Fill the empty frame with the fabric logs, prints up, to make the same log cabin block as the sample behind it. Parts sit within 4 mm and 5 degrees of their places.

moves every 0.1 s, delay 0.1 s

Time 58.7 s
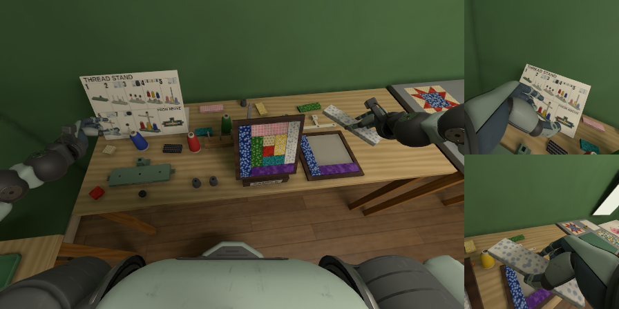C558 R596606346465584542576500565026t513512605i512563605m505538553r492536547e627560253 L405606344557547568577500436033t513492604i513429605m506464562r491467556e375578229 E500558

B536505427
B537505425
B538505424
B537505426
Rt500515498 B535504430
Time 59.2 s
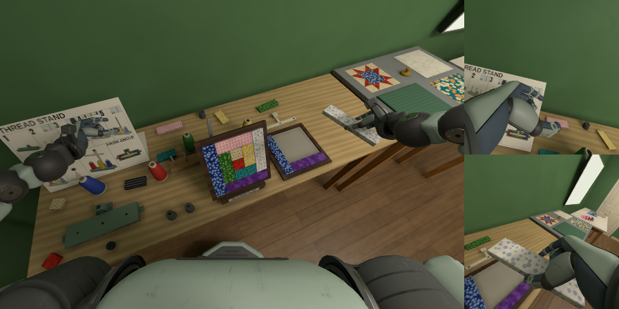C558 R596606346465584542576500565026t513512605i512563605m505538553r492536547e626560254 L405606344557547568577500436033t513492604i513429605m506464562r491467556e376578222 E500558

B531504437
B527504444
B523504453
B518503465
B512502476
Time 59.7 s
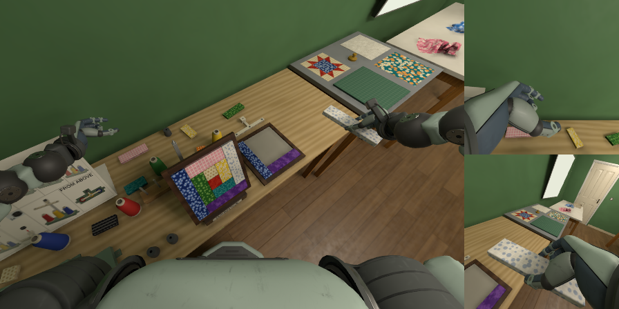C558 R596606345465584542576500565026t512512605i512563605m505538553r492536547e626560251 L405606343557547568577500436033t513492604i513429605m506464562r491467556e375578227 E500558

B506501488
hold
hold
hold
hold
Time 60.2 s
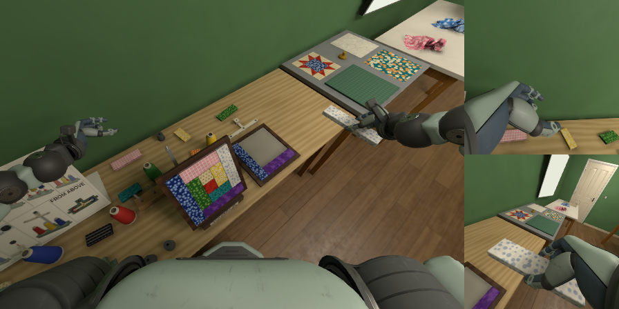C558 R596605346465584542576500565026t512512605i512563605m505538553r492536547e627560252 L405606344556547568577500436033t513492604i513429605m506464562r491467556e375579228 E500558

hold
R494508504
R487518508
R479528513
R473535518
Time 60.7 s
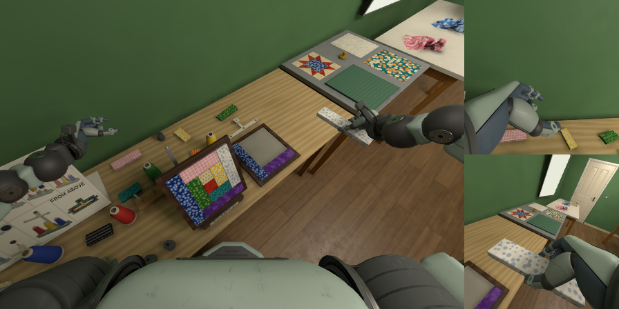C558 R592611349465584542576500565026t512512605i512563605m505538553r492536547e625558256 L405606344557547568577500436033t513492604i513429605m506464562r491467556e375578228 E500558

R471538520500501500500
R471540519
R472540519500501501500
R472538519
R471538519e470518542
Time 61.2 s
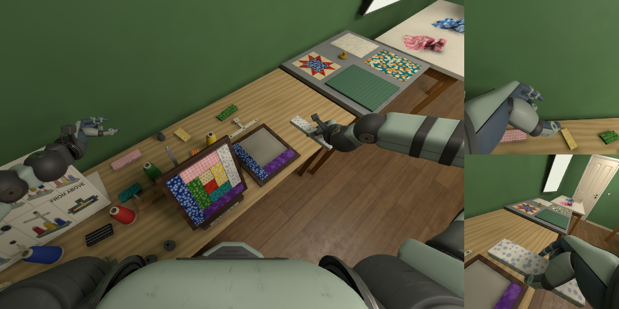C558 R578631358466584542577500564026t512512605i512563605m505538553r492536547e613553280 L405606344557547568577500436033t513492604i513429605m506464562r491467556e375578228 E500558

R472538518501501500500
R472539518
R472539519
R472539519500501500500
R472539519
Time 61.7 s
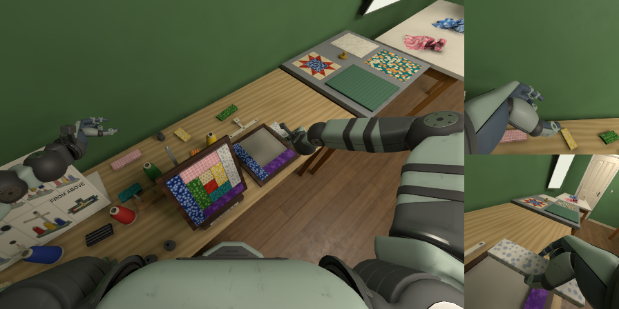C558 R561655371466584543578499563026t512512605i512563605m505538553r492536547e595564300 L405606344557547568577500436033t513492604i513429605m506464562r491467556e375578228 E500558

R472538519
R474537518
R479530515
R485520510
R493510505
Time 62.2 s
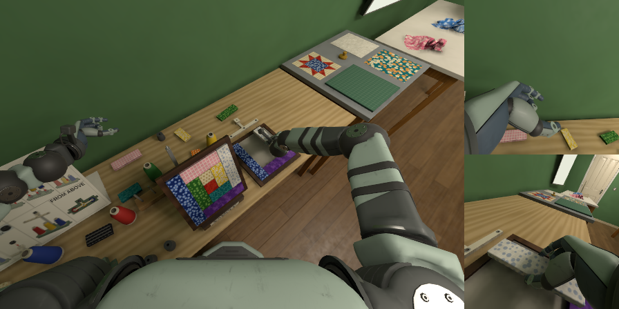C558 R547674380467584543578499562026t512512605i512563605m505538553r492536547e575582309 L405606343557547568577500436033t513492604i513429605m506464562r491467556e376578227 E500558

hold
hold
hold
hold
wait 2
R501499499500501501500
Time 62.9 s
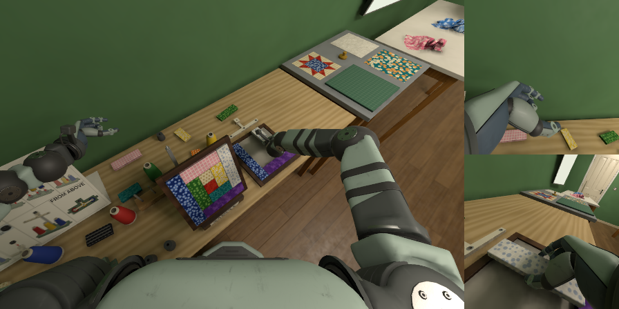C558 R545676382467584543578499562026t512512605i512563605m505538552r492536547e571585309 L405606344557547568577500436033t513492604i513429605m506464562r491467556e375579227 E500558

R504500500500501500500
R516503509499501494500
R526506516498501490500
R520507512499501493500 L501499499
R509507505
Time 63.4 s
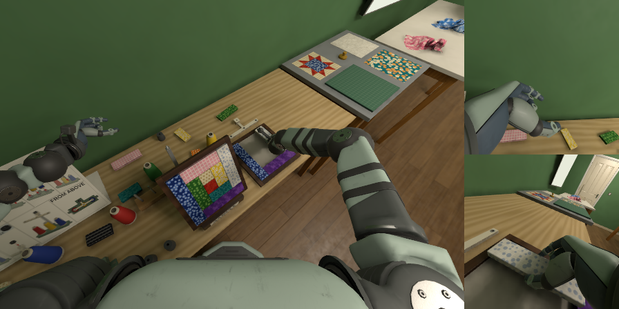C558 R551677386474587542579494561026t512512605i512563605m505538552r492536547e569587309 L405606344557547568577500436033t513492604i513429605m506464562r491467556e375579228 E500558

R502504502
R500501503
R500501502502500502500
R501504500504500503500t502511499i502489498
R502505499504500503500t501504500i500496500
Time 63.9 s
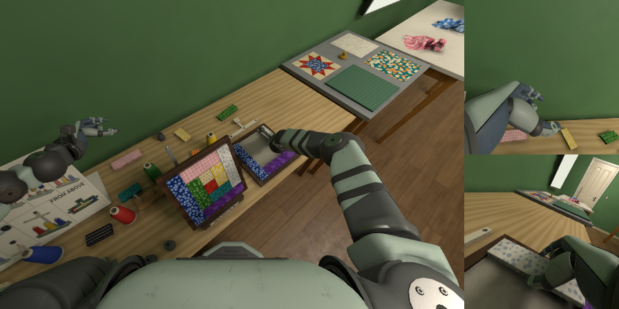C558 R553680388475587543579493561026t511512605i512563605m505538552r492536547e567590309 L405606343557547568577500436033t513492604i513429605m506464562r491467556e376579227 E500558

R503503499504500503500t501500500i500501500
R503501501t501500500
R504500502t501499500i500501500
R503500501
Rt501498500i500503500
